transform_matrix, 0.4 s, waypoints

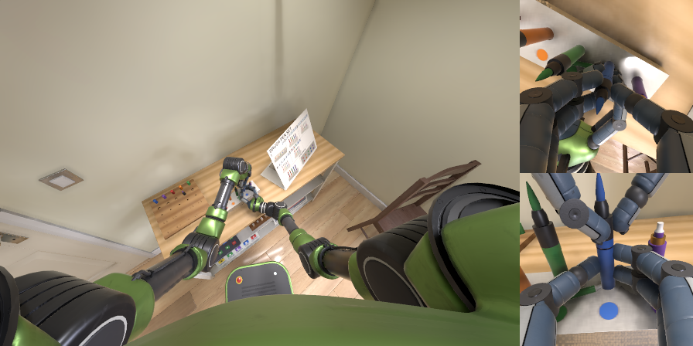R 564 7 66, 88 46 -10, 46 -89 0, 8, tips 0 -13 145, 12 12 146, -12 12 145. L 572 6 110, -8 9 -99, 76 -65 -12, 6, tips 0 12 144, 12 -12 146, -12 -10 146. Base. Camera 103 -11 939, 53 -8 -84, -15 -99 0
right matrix: 0.091 0.463 0.882 0.564 0.051 -0.886 0.460 0.007 0.995 0.004 -0.104 0.066; gripper: 0.008; thumb: 0.000 -0.013 0.145; index: 0.012 0.012 0.146; middle: -0.012 0.012 0.145
left matrix: 0.651 0.755 -0.079 0.572 0.759 -0.645 0.087 0.006 0.015 -0.117 -0.993 0.110; gripper: 0.006; thumb: 0.000 0.012 0.144; index: 0.012 -0.012 0.146; middle: -0.012 -0.010 0.146
base: 0.000 0.000 0.000

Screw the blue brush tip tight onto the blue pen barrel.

right matrix: 0.095 0.456 0.885 0.564 0.044 -0.890 0.454 0.008 0.995 -0.004 -0.104 0.065; gripper: 0.000; thumb: 0.000 0.011 0.132; index: 0.012 -0.007 0.137; middle: -0.012 -0.005 0.137
left matrix: 0.898 0.437 -0.047 0.570 0.439 -0.891 0.116 0.006 0.008 -0.125 -0.992 0.110; gripper: 0.000; thumb: 0.000 0.007 0.142; index: 0.012 -0.007 0.144; middle: -0.012 -0.005 0.144
